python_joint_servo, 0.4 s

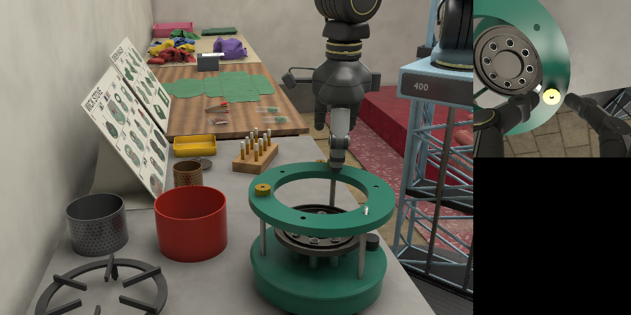R joints -22 26 -30 120 19 38 125, 606 -30 209, 0 -1 -100, -83 -56 1, 35, tips 0 -30 176, 30 123 158, 0 28 178, -30 124 157. Torso joints 508. Base. Camera 1301 381 540, -66 -64 -39, -68 73 -3
arm.servo_j([-0.386, 0.454, -0.520, 2.097, 0.340, 0.670, 2.189])
arm.gripper.move(0.035)
arm.move_thumb(0.000, -0.030, 0.176)
arm.move_index(0.030, 0.123, 0.158)
arm.move_middle(0.000, 0.028, 0.178)
arm.move_ring(-0.030, 0.124, 0.157)
torso.move(0.508)
base.move(0.000, 0.000, 0.000)

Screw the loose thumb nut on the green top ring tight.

arm.servo_j([-0.229, 0.420, -0.333, 2.101, 0.209, 0.642, 1.544])
arm.move_thumb(0.000, -0.031, 0.176)
arm.move_index(0.030, 0.125, 0.157)
arm.move_ring(-0.030, 0.125, 0.156)
